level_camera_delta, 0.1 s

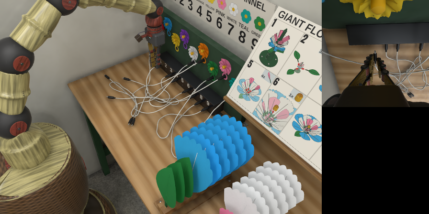R -52 837 1128, 0 100 -1, 55 0 -84, 11. Camera 919, -3 71 71, 100 4 0

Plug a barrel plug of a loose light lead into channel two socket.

R502533502501499499490
